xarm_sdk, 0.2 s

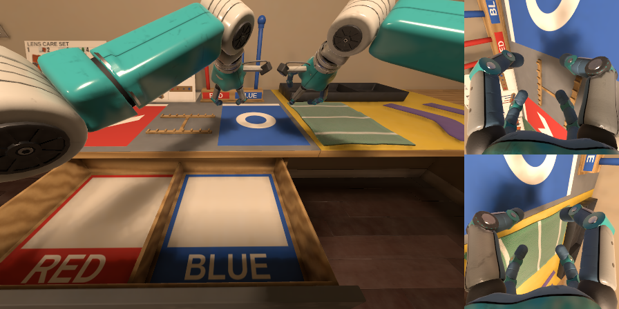R 646 -205 958, 73 -1 -69, 49 -69 53, 61, tips 0 -37 123, 38 0 123, 0 37 123, -37 0 123. L 646 9 957, 72 0 -70, -49 -71 -51, 62, tips 0 38 123, 37 0 123, 0 -37 123, -37 0 123. Base. Head 0 36. Camera 164 0 1081, 81 0 -59, 0 -100 0
right.set_servo_cartesian([645.8, -205.1, 958.1, 142.2, -29.8, 56.6])
right.set_gripper_position(413)
right.move_thumb(0.0, -37.3, 123.1)
right.move_index(37.7, 0.0, 122.9)
right.move_middle(0.0, 37.4, 122.8)
right.move_ring(-37.4, 0.0, 122.7)
left.set_servo_cartesian([645.9, 9.1, 956.8, -144.0, -30.6, -55.0])
left.set_gripper_position(415)
left.move_thumb(0.0, 37.6, 122.9)
left.move_index(37.4, 0.0, 123.2)
left.move_middle(0.0, -37.4, 122.9)
left.move_ring(-37.4, 0.0, 123.2)
base.move(0.0, 0.0, 0.0)
head.move(0.0, 36.0)

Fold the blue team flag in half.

right.set_servo_cartesian([645.7, -205.2, 938.4, 142.2, -29.9, 56.6])
right.set_gripper_position(415)
right.move_thumb(0.0, -37.5, 123.1)
right.move_index(38.0, 0.0, 123.0)
right.move_middle(0.0, 37.6, 122.8)
right.move_ring(-37.7, 0.0, 122.8)
left.set_servo_cartesian([645.9, 9.1, 936.1, -144.0, -30.5, -55.0])
left.set_gripper_position(418)
left.move_thumb(0.0, 37.7, 122.9)
left.move_index(37.8, 0.0, 123.3)
left.move_middle(0.0, -38.0, 122.8)
left.move_ring(-37.5, 0.0, 123.1)
base.move(-0.2, 0.0, 0.0)
